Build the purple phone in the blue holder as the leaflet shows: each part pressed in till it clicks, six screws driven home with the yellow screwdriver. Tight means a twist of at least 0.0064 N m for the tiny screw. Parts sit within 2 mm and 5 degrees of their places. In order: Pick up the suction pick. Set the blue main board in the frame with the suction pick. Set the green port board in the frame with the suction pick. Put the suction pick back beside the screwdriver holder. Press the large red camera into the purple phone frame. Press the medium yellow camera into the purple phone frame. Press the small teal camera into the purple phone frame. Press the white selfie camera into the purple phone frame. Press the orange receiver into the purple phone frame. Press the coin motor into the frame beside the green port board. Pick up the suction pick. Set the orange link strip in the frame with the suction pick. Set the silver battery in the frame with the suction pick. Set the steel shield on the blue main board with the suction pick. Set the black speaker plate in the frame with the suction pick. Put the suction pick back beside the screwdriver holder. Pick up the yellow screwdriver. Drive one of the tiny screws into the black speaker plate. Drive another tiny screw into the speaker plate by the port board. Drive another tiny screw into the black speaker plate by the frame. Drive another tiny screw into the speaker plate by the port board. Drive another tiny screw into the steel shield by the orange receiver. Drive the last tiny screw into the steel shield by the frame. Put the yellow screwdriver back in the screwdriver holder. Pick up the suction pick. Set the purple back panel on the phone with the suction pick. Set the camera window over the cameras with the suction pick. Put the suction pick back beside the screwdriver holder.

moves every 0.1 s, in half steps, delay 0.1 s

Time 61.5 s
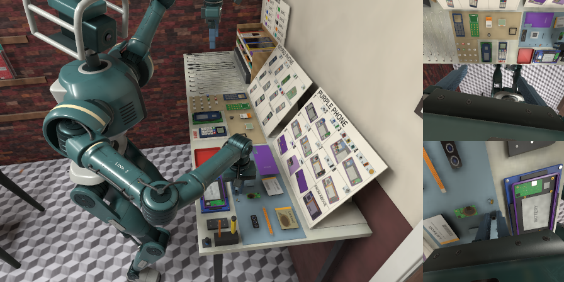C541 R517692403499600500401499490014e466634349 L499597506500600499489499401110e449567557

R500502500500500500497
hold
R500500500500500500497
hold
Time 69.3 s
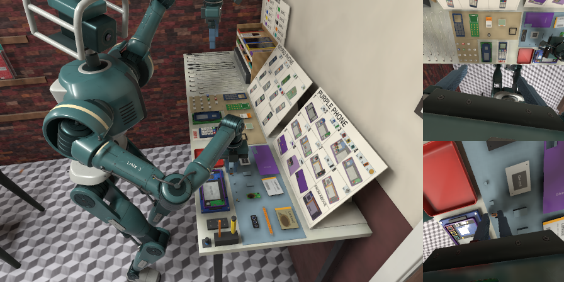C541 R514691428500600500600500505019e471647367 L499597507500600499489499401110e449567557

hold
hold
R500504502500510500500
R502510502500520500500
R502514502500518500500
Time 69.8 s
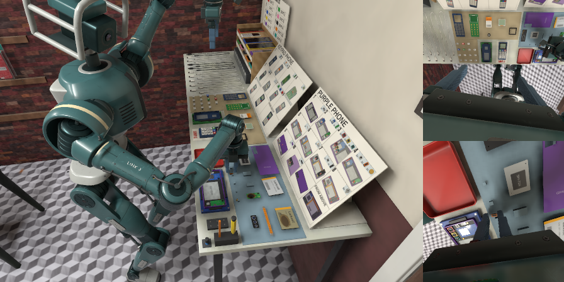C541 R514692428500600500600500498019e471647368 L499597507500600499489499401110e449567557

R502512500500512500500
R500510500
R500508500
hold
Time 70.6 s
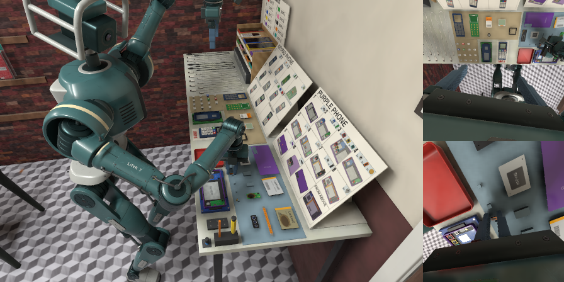C541 R514695428500600500600500493015e471649368 L499597507500600499489499401110e449567557

R500500500500500500497
R500500500500500500497
hold
R500500500500500500497
R500496500
R500484500
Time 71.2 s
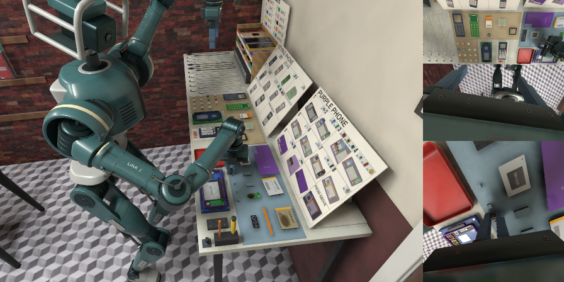C541 R514694428500600500600500493012e471649368 L499597507500600499489499401110e449567557

R500472500500494500500
R498476498500466500500
R496488499500434500500
R494494499500412500500
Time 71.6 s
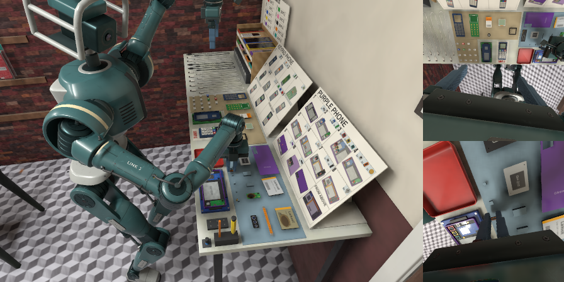C541 R513690428500600500599500517012e471646367 L499597507500600499489499401110e449567557

R492490499502400500500
R488488498500396500500
R483488495500396500500
R477488496500396500500
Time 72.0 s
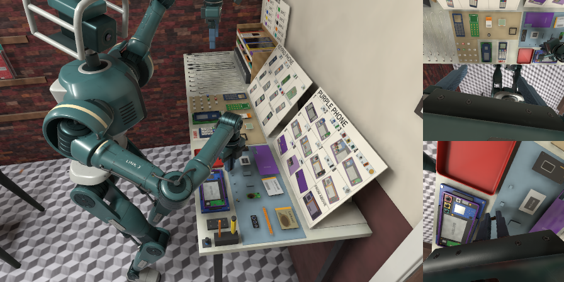C541 R511688428500600500561500579012e472642364 L499597507500600499489499401110e449567557

R473492494500394500500
R468494493500394500500
R465496493500394502500
R465500493500394502500
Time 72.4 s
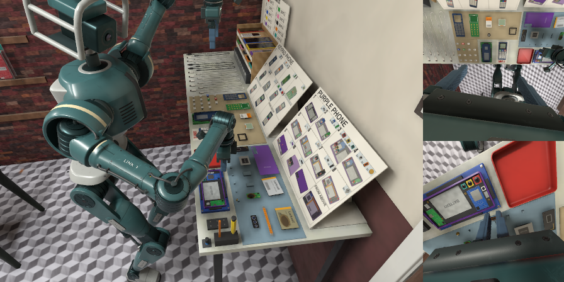C541 R504686426500600500488500599012e471639360 L499597507500600499489499401110e449567557

R467500495502394500500
R471502495502396500500
R475504494500396500500
R481506495500394500500
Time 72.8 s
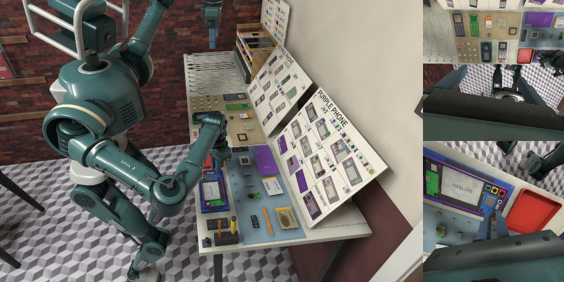C541 R498687425500600501428499569012e469637357 L499597507500600499489499401110e449567557

R486508498500396500500
R492508499500404500500
R496508499500420500500
R498508498500452500500
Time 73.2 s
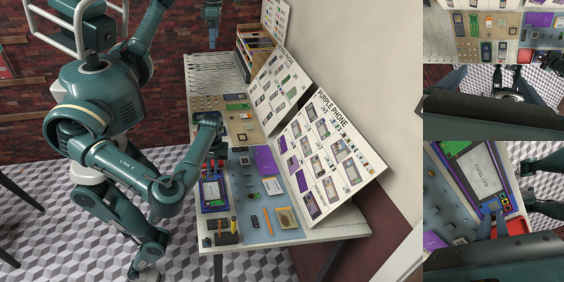C541 R496688425500600500400500504012e469635355 L499597507500600499489499401110e449567557

R498506500500482502500
hold
R500500500500500500500
hold
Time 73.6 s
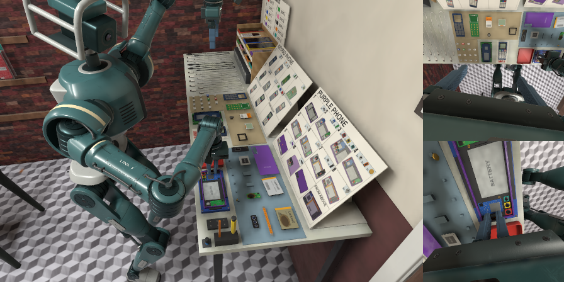C541 R495689425499600501401499489012e469635355 L499597507500600499489499401110e449567557

hold
hold
R500506500
R500510498
R500510498
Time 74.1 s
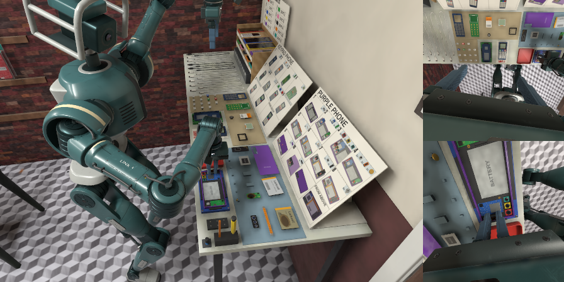C541 R495690424499600500401499489012e469636355 L499597507500600499489499401110e449567557

hold
R500502500
hold
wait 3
R500500500500502500504
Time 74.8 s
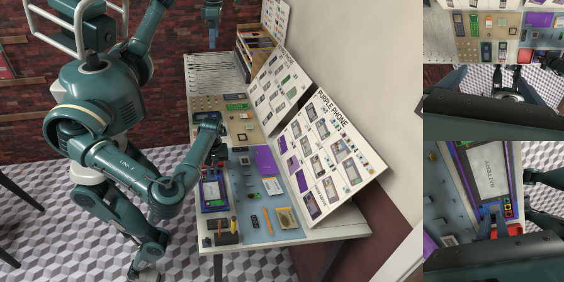C541 R495691424499600500401499489012e468636354 L499597507500600499489499401110e449567557

hold
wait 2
R500498500
R500496500
R500494500500498500497
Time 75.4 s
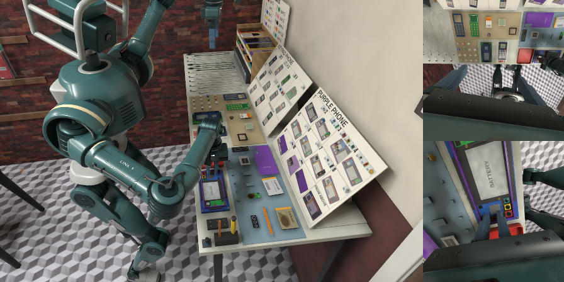C541 R495691424499600500400499490016e468636354 L499597507500600499489499401110e449567557

hold
R498500502
hold
hold
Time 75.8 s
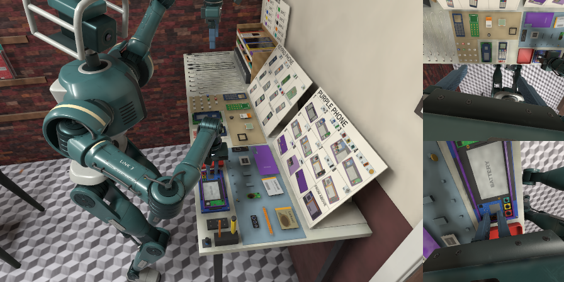C541 R495690425499600500401499489016e469636355 L499597507500600499489499401110e449567557

R500502500500500500497
R500508500
R500514500500500500497
R498514500
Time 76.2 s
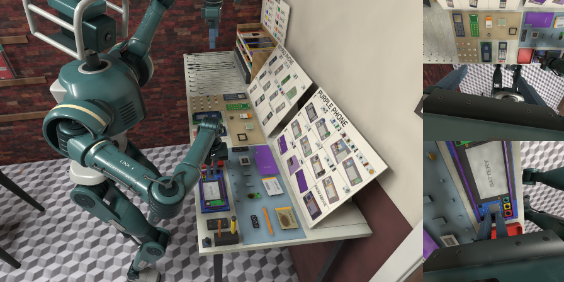C541 R495691425499600501401499489009e468636355 L499597507500600499489499401110e449567557

R502514500500500500497
hold
hold
hold
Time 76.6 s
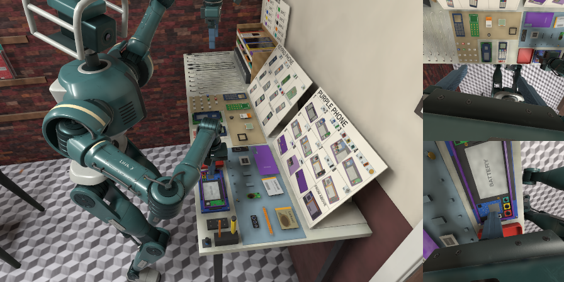C541 R495691425499600501401500489000e468636355 L499597507500600499489499401110e449567557

hold
R500518498
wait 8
R500520498
R500522498
hold
hold
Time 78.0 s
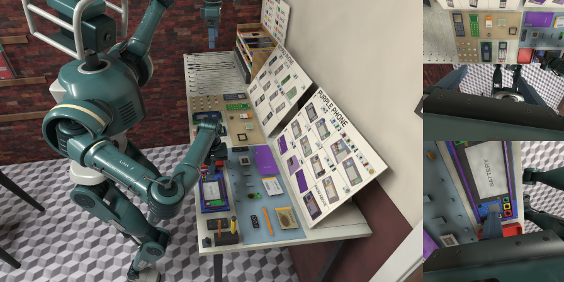C541 R495691425500600501401500489000e468636354 L499597507500600499489499401110e449567557

hold
hold
hold
hold
hold
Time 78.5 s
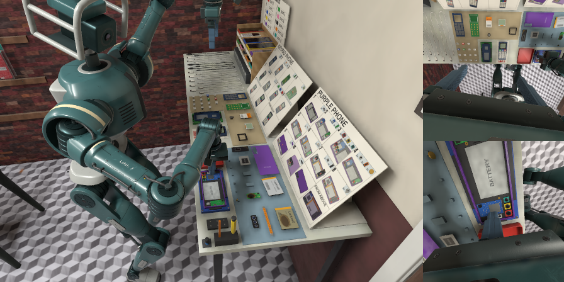C541 R495691425500600501401500489000e468636354 L499597507500600499489499401110e449567557

R498506498
R498494498498500500516
R498488498
R500486500500504498500
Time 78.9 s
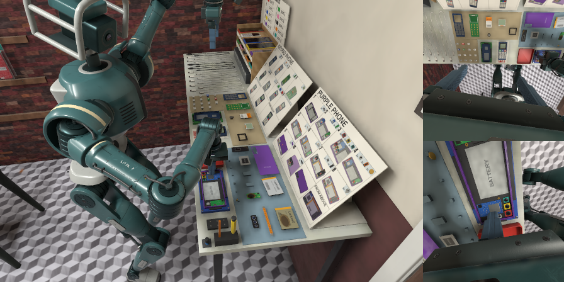C541 R495690425500600500401500489008e469636354 L499597507500600499489499401110e449567557

R502486498499518492500
R505484495498534486500
R512486488499548478500
R519490481500556474500
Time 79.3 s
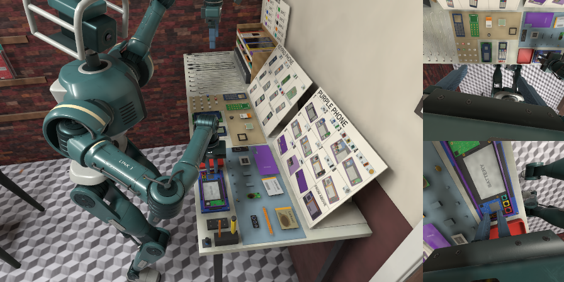C541 R496687423510600498401510512016e468635353 L499597507500600499489499401110e449567557

R524494472504560471500
R529498465507560470500
R532500458509558470500
R537500454513558468500
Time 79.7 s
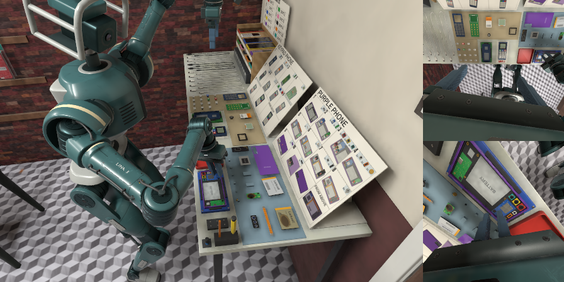C541 R501686417527596495416526548016e465635350 L499597507500600499489499401110e449567557

R540500449515556467500
R542498445517556469500
R540498447521554468500
R537498450523552466500
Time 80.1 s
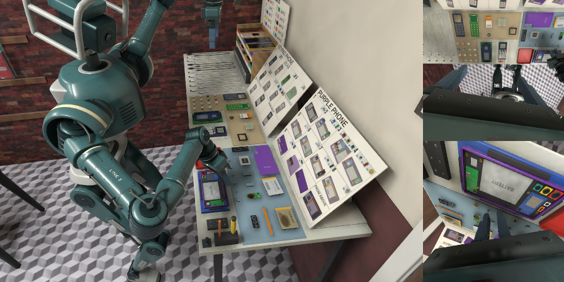C541 R510685406545589490451534580016e459638343 L499597507500600499489499401110e449567557

R531500455527550465500
R528502461529550465500
R520510471531548465500
R513516480531544465500e470530491
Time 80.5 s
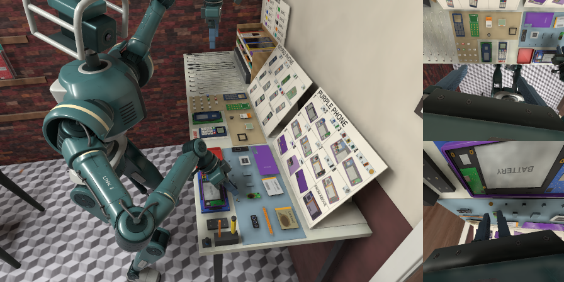C541 R516686397562577487493523597016e451643337 L499597506500600499489499401110e449567557

R506516489526532472500e479522495
R502512498517520481500e499494496
R500510502514514486500e524452496
R500508500512512488500e538420498
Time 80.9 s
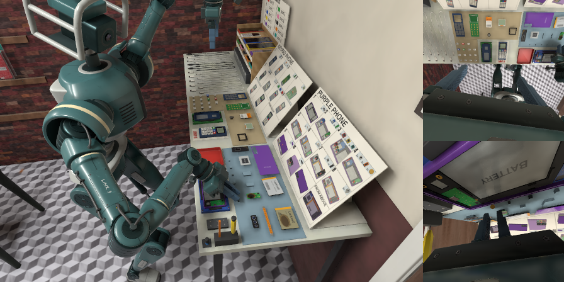C541 R518689396573567484516505599016e447647336 L499597506500600499489499401110e449567557

R499508496507508493500e531436501
R500506498e517470505
R500504498
hold
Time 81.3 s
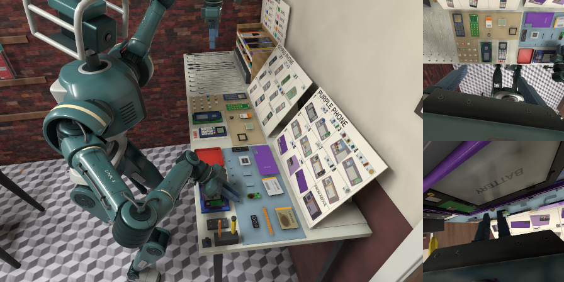C541 R518690395575564484521500598016e453635336 L499597507500600499489499401110e449567557

hold
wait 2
R500506502503500504500
R502510502503498506500
R502510502
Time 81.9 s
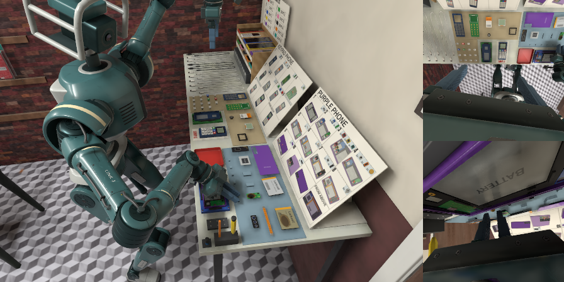C541 R518691395574565484521500598016e453635336 L499597507500600499489499401110e449567557

R500508500
R500506500
R500504500
hold
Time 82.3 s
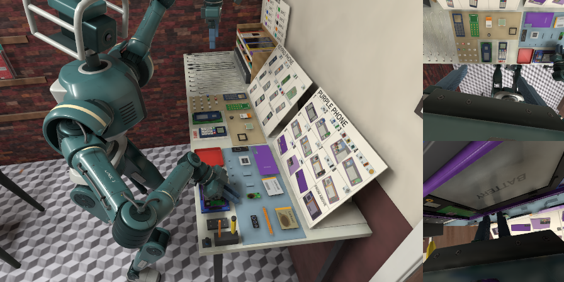C541 R518692395573566485520499598016e453635336 L499597507500600499489499401110e449567557

hold
hold
R500500500500500500496
hold
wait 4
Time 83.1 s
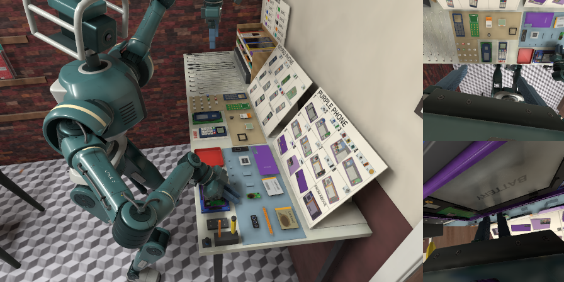C541 R518693395573566485520499598012e453635336 L499597507500600499489499401110e449567557

R500500500500500500497
hold
R500500500500500500497
hold
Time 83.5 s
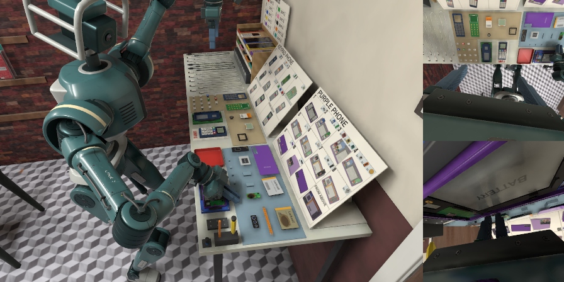C541 R518693395573566485520499598009e453635336 L499597507500600499489499401110e449567557

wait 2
R500496500
R500490500
R500486500
hold
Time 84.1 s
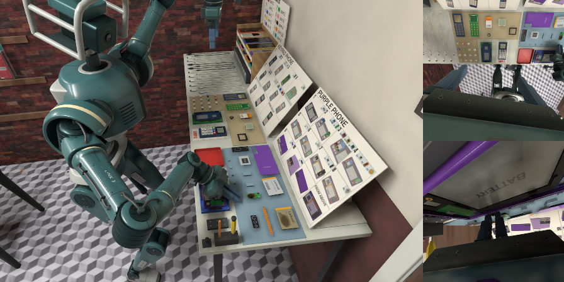C541 R518691395573566485520499598009e453635336 L499597507500600499489499401110e449567557

R500496500493494505500
R500498502478484514500
R502496502465474524500
R502498502458468531500e531458519
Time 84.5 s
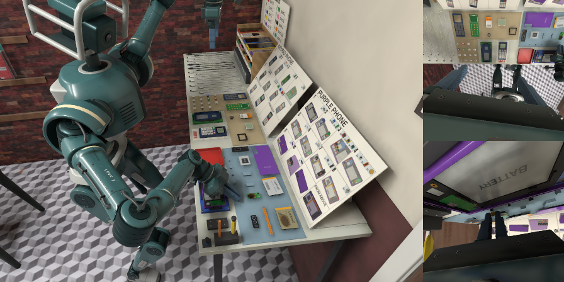C541 R518690396570570484512511599009e455631337 L499597506500600499489499401110e449567557

R501496504457462535500
R501494504457458537500
R500494502460456539500
R500492502464456540500
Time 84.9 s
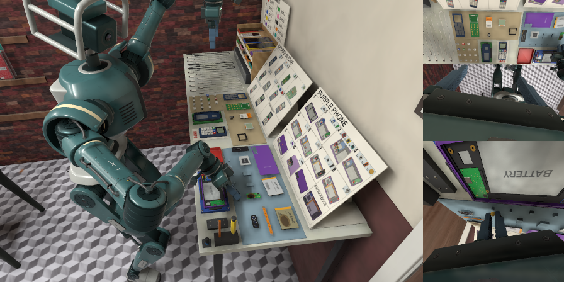C541 R518690396558579479483537591009e460624341 L499597507500600499489499401110e449567557

R502494500466454540500
R504496497468452542500
R504502497470450541500
R502506500472450541500
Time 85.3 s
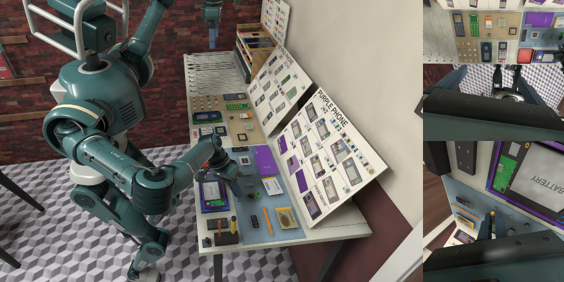C541 R519688396539589474438546564009e466616347 L499597507500600499489499401110e449567557

R500510500476450542500
R498510500479448544500
R498510500483448543500
R498508500485446543500
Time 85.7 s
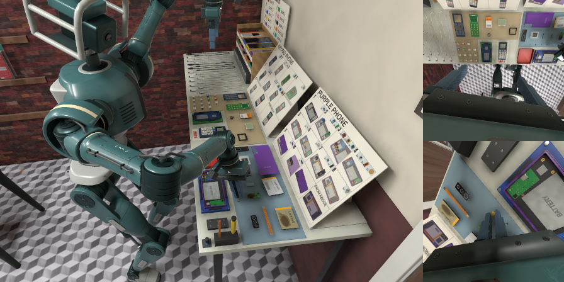C541 R518690396521593470408529528009e470614353 L499597507500600499489499401110e449567557

R498506500488450540500
R496504499492456538500
R498504498496470527500
R500502500498486512500
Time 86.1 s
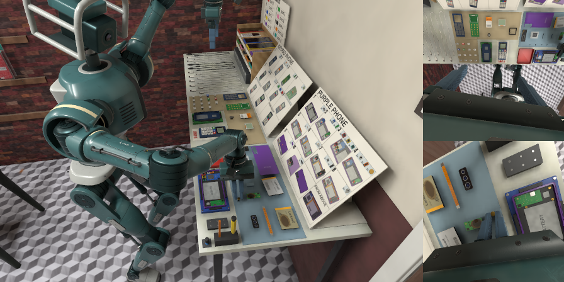C541 R518692396504594467400502493009e473614358 L499597507500600499489499401110e449567557

hold
hold
hold
hold
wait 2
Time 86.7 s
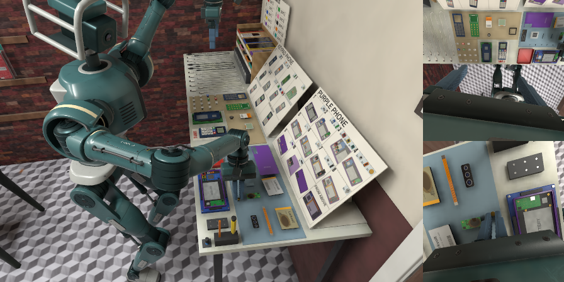C541 R518692396503594467401499490009e473615359 L499597507500600499489499401110e449567557

R500506500
R500510502
R500510502
R500508502
hold
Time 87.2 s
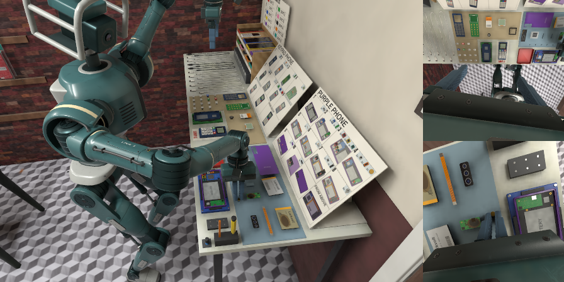C541 R518693396503594467401499490009e473615359 L499597507500600499489499401110e449567557

hold
hold
hold
R500500500500500500507
hold
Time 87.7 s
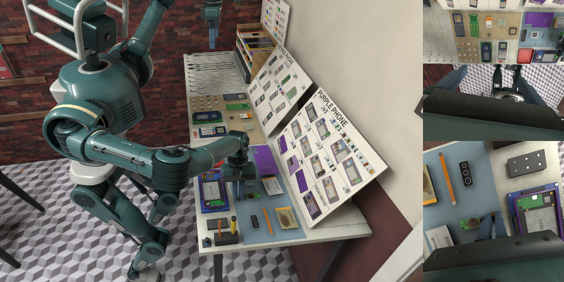C541 R518694396503594467401499490014e473616359 L499597507500600499489499401110e449567557

hold
hold
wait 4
R500492500
R500482500504500499500
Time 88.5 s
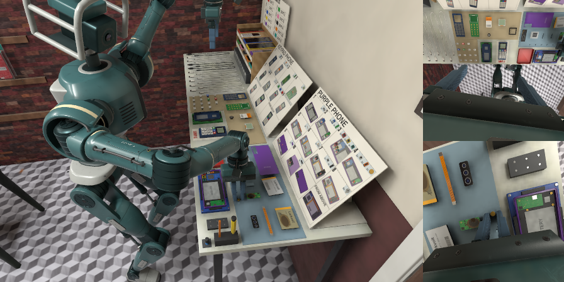C541 R518694396503594467401499490016e473616359 L499597507500600499489499401110e449567557

R500478498522502500500e480488465
R499482492541504504500e464496439
R500490486545504505500
R501498482539504504500
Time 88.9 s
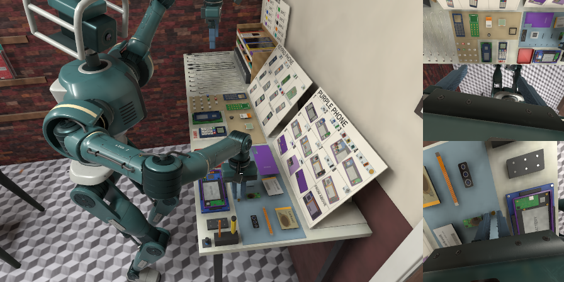C541 R518689395501599490400500492016e467615349 L499597506500600499489499401110e449567557

R502502488523502502500
hold
R500500502502500500500
hold
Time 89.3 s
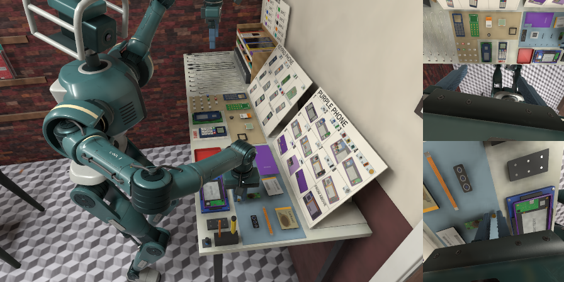C541 R518689393500600500400500493016e464616345 L499597507500600499489499401110e449567557

hold
R500512502
R501520504
R500518502
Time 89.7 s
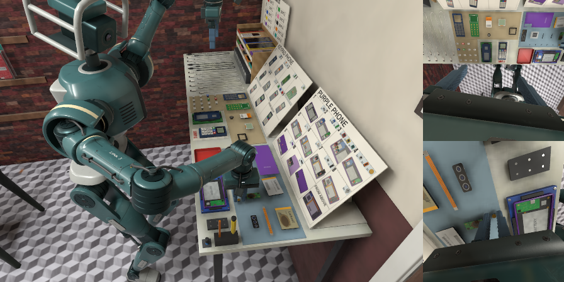C541 R518692394500600500400500493016e464617345 L499597507500600499489499401110e449567557

R500510502
hold
R500502500500500500497
hold
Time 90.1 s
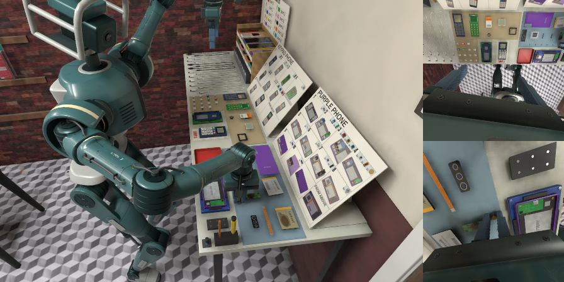C541 R518693394500600500400500493016e465618345 L499597507500600499489499401110e449567557

R500500500500500500497
hold
R500500500500500500497
hold
